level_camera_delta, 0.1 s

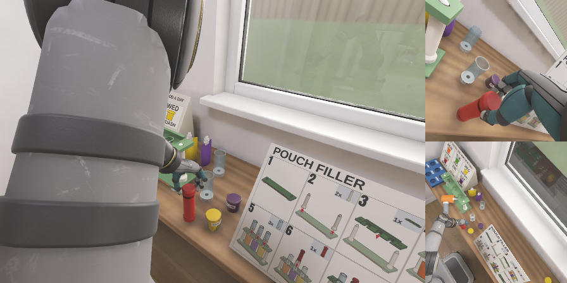R -50 403 430, 0 100 0, 89 0 46, 34, tips 12 15 104, 18 61 105, 3 61 105. Base. Camera 532, 2 51 86, 100 -4 0

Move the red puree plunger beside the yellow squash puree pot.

R500510501500500500485t501513498i499492499m500496499 B500500500
